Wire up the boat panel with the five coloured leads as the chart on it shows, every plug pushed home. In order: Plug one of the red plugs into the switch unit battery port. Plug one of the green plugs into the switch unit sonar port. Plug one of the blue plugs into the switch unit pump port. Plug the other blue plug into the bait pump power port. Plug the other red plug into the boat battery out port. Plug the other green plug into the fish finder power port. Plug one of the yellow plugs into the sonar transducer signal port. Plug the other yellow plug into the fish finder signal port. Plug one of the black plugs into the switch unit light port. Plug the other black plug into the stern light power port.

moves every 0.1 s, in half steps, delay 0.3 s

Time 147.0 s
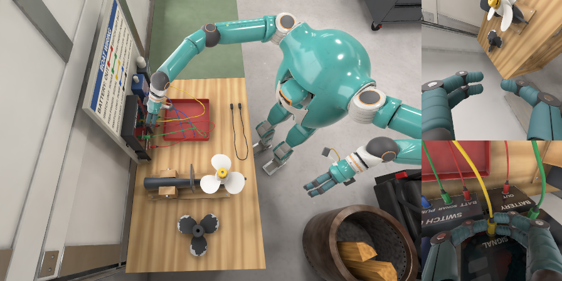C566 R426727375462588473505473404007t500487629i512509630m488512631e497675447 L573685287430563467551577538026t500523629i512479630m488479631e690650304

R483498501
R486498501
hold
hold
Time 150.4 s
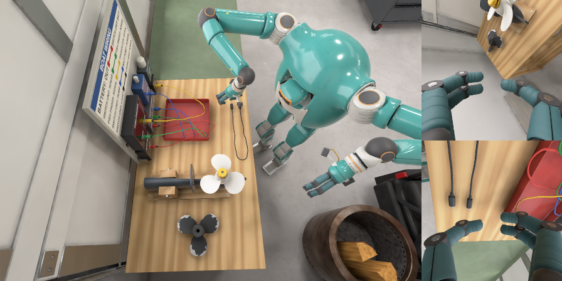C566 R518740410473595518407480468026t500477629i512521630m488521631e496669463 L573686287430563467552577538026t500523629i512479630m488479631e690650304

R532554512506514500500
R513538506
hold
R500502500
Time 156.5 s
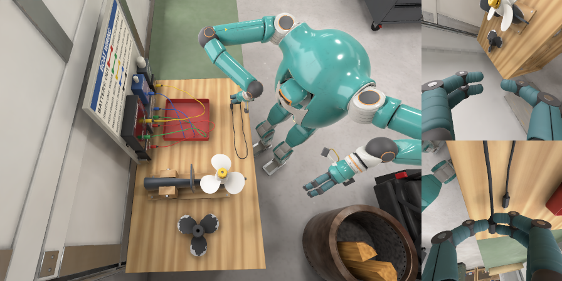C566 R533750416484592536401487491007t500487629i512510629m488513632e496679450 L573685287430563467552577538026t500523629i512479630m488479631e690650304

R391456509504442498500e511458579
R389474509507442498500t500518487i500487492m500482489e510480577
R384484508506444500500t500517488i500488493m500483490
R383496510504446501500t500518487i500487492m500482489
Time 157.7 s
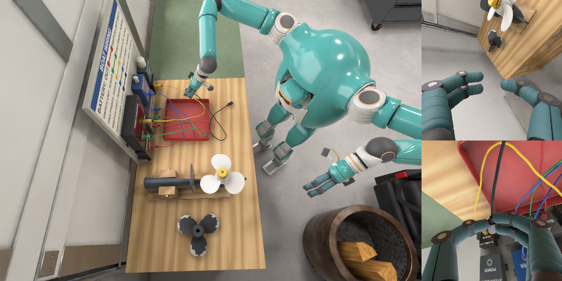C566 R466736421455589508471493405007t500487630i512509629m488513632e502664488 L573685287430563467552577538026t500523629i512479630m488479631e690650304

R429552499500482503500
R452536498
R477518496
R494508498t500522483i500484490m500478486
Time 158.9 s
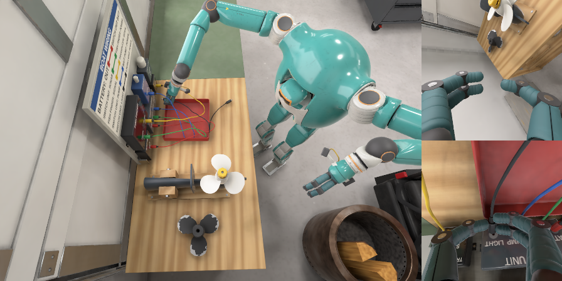C566 R437753422453588495502495400007t500487630i512509630m488513632e500675485 L573686287430563467552577538026t500523629i512479630m488479631e690650304

R472504499500498500500e496502486
R477506499e496504486
R484508500e496504489
R489512501
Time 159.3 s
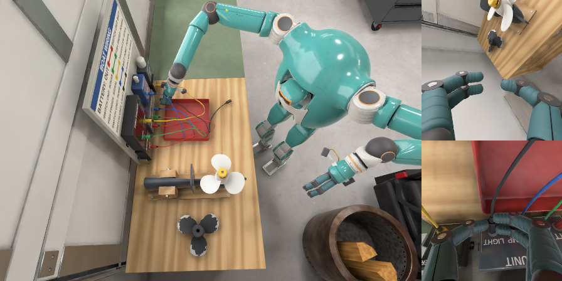C566 R432754422453588494503495400007t500487630i512509630m488513632e499676483 L573686287430563467552577538026t500523629i512479630m488479631e690650304

R493510499
R496506499
R492504501t500519487i500487493m500482489
R480504501t500521484i500485491m500480487
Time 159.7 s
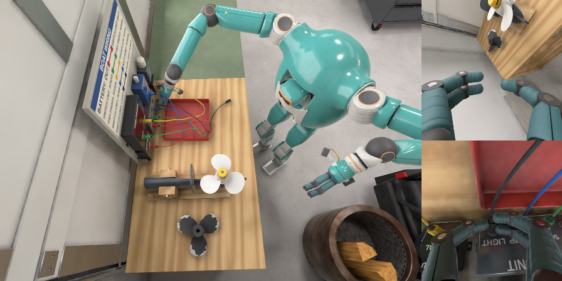C566 R428756422453588494504495400007t500487630i512509629m488513632e498677480 L573686287430563467552577538026t500523629i512479630m488479631e690650304

R473502500t500523483i500483490m500478486
R467502501t500523481i500482489m500477485
R465500501
R467500501
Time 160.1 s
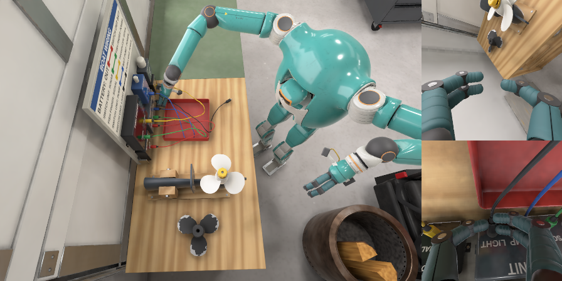C566 R427756422453588494504495400007t500487630i512509629m488513632e498678479 L573685287430563467551577538026t500523629i512479630m488479631e690650304

R475500502
R482500503
R486500501
R486500501
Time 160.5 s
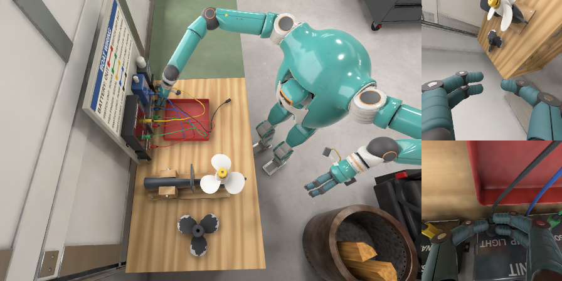C566 R425756422454589494504495400007t500487630i512509629m488513632e497679477 L574685287430563467551577538026t500523629i512479630m488479631e690650304

hold
hold
hold
hold
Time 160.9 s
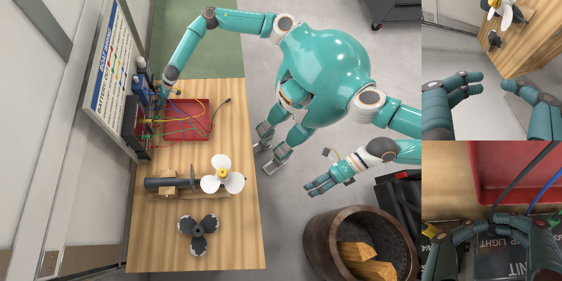C566 R425756422453588494504495400007t500487630i512509629m488513632e497678478 L573685287430563467551577538026t500523629i512479630m488479631e690650304

hold
hold
hold
hold
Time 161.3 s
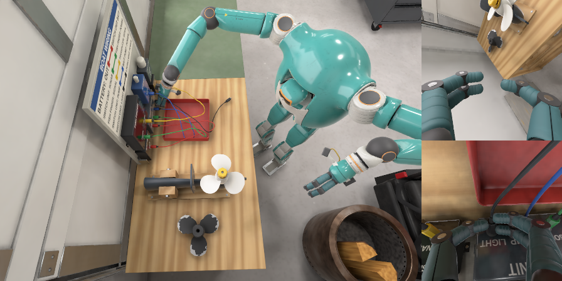C566 R425756422453588494504495400007t500487630i512509629m488513632e497679478 L573685287430563467551577538026t500523629i512479630m488479631e690650304

hold
hold
hold
hold
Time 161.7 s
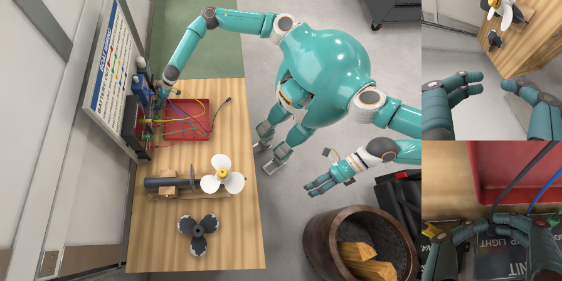C566 R425756422453588494504495400007t500487630i512509629m488513632e497679478 L573685287430563467551577538026t500523629i512479630m488479631e690650304

hold
hold
hold
hold
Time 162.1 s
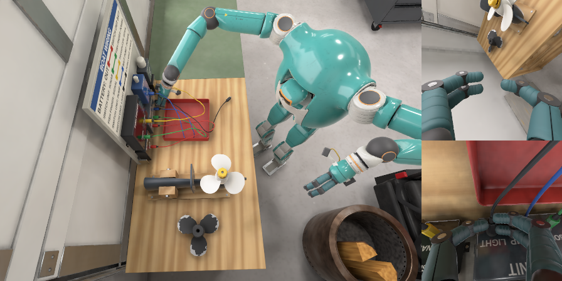C566 R425756422453588494504495400007t500487630i512509629m488513632e497679478 L573685287430563467551577538026t500523629i512479630m488479631e690650304

hold
hold
hold
hold
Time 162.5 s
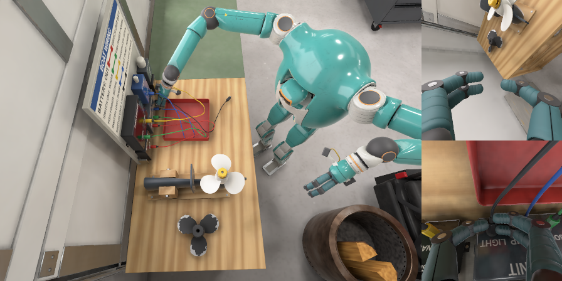C566 R425756422453588494504495400007t500487630i512509629m488513632e497679478 L573685287430563467551577538026t500523629i512479630m488479631e690650304

hold
hold
R480502501
R475502502
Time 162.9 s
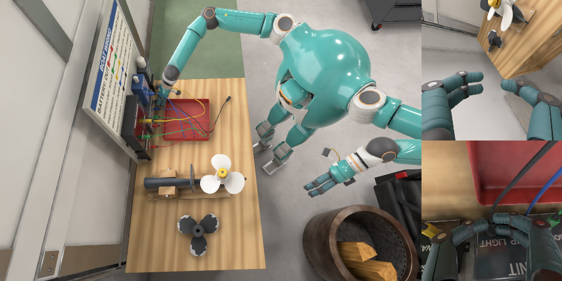C566 R425756422453588494504495400007t500487630i512509629m488513632e497679478 L573685287430563467551577538026t500523629i512479630m488479631e690650304

R469502502
R465502501
hold
R466500502
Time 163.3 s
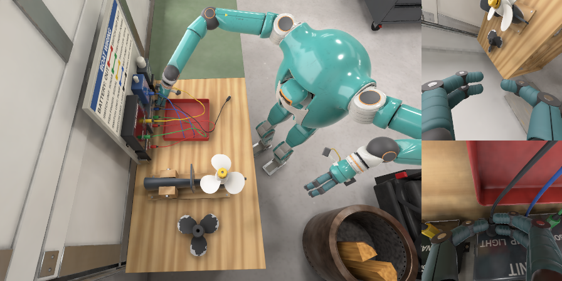C566 R425756422454588494504495400007t500487630i512509629m488513632e497679478 L574685287430563467551577538026t500523629i512479630m488479631e690650304

R476500503
R485500502
R487500502
hold
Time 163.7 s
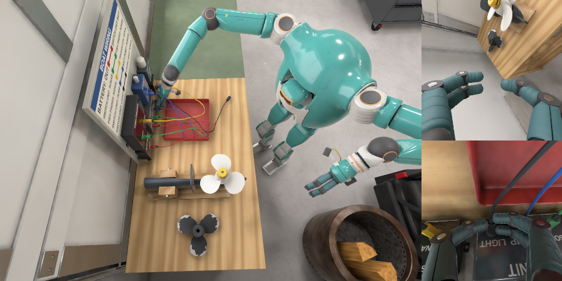C566 R425757422454589494504495400007t500487629i512509628m488513631e497679477 L574685287430563467551577538026t500523629i512479630m488479631e690650304

hold
Rt500523482i500483490m500478486
Rt500518487i500489494m500484490
Rt500505496i500500499m500495496
Rt500496500i500507502m500504499
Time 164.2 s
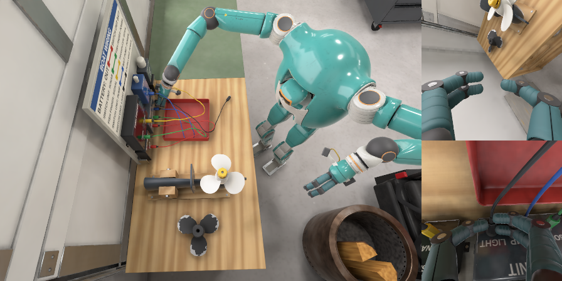C566 R425756422453588494504495400007t500487630i512509629m488513631e497679478 L573685287430563467551577538026t500523629i512479630m488479631e690650304

Rt500494500i500509502m500505499
Rt500494501i500509504m500506500
Ri500510504m500504500
Rt500499500i500510506m500501500
Ri500511506
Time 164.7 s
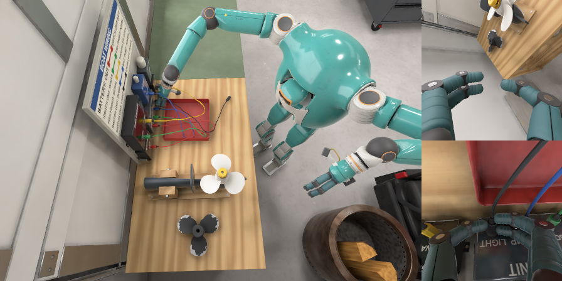C566 R425757422453588494504495400012t500484629i512512627m488515630e497679478 L573685287430563467551577538026t500523629i512479630m488479631e690650304

R497496497t500501500i500511507
R502494494i500509506
R508498497i500501501
R505498497i500499500
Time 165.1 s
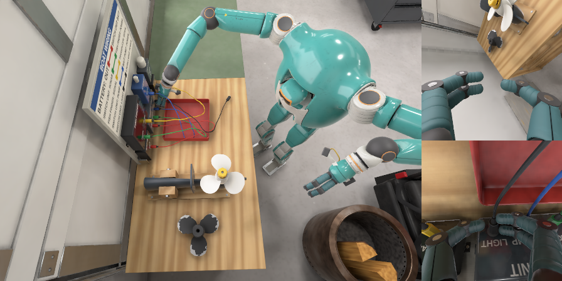C566 R425757422453588494504495400019t500481629i512515628m488518630e498679478 L573685287430563467551577538026t500523629i512479630m488479631e690650304

Ri500498499
Ri500497499
hold
Rt500503500i500494499m500496500
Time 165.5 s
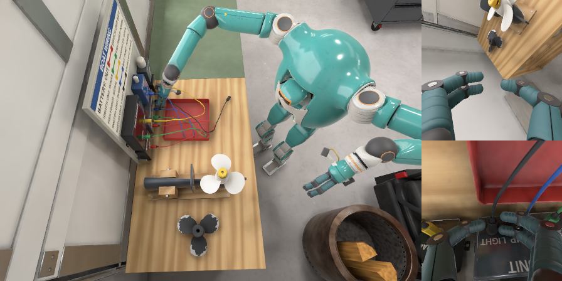C566 R425756422453588494504495400021t500481629i512521633m488518630e498678479 L573685287430563467552577538026t500523629i512479630m488479631e690650304

R500500500t500504500i500494499m500495500
Rt500504500i500494499
Rt500503500i500494499m500495500
Rt500498500i500495500m500495500
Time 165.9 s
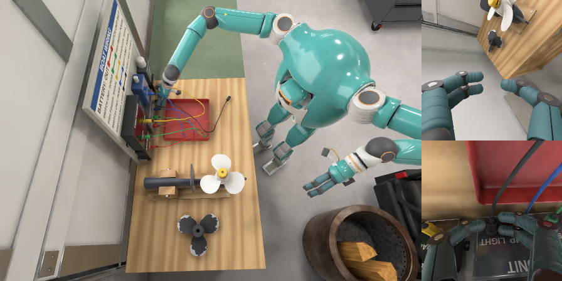C566 R425756422453588494504495400016t500483629i512517631m488516630e498678479 L573686287430563467552577538026t500523629i512479630m488479631e690650304

Ri500495500m500500501
Rt500504497i500497498m500497498
Rt500514492i500492494m500491494
Rt500521486i500486490m500484490
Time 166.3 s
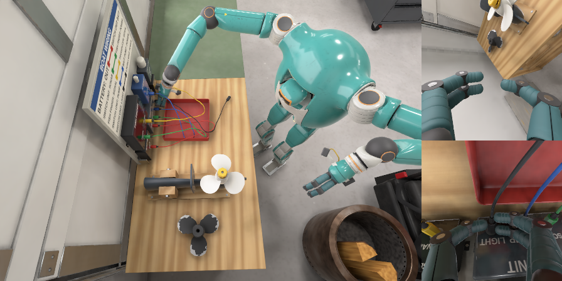C566 R425756421453588494504495400010t500484630i512511631m488512631e498678479 L573685287430563467552577538026t500523629i512479630m488479631e690650304

Rt500523484i500482488m500481488
R498500499t500521485i500483489
R490500499t500519488i500485491m500483490
R482502500t500519487m500482490
R473500498t500521485i500483489m500480488
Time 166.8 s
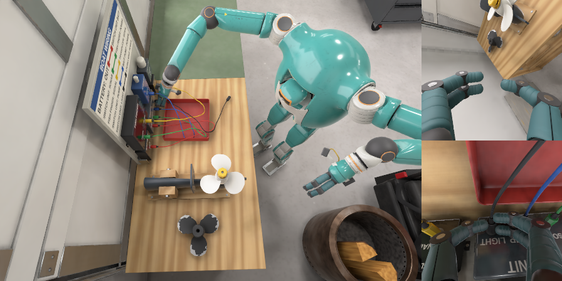C566 R425756422453588494504495400008t500486629i512510630m488513631e498678479 L573685287430563467552577538026t500523629i512479630m488479631e690650304

R464500498t500523483i500481487m500479487
hold
hold
R476500500i500481488
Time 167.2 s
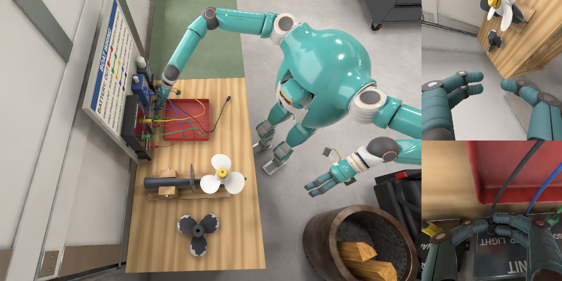C566 R425756422454589494504496400008t500486629i512510630m488513631e497679478 L574685287430563467551577538026t500523629i512479630m488479631e690650304

R487500499
hold
R487502499
hold
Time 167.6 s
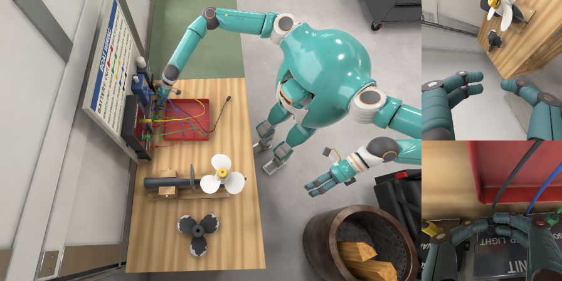C566 R425756422453588494504496400008t500486629i512510630m488513631e497679478 L574685287430563467551577538026t500523629i512479630m488479631e690650304

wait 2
Rt500516489i500488492m500485491
Rt500503497i500501498m500498497
Rt500493501i500511500m500507499
Rt500491502i500513501m500509500
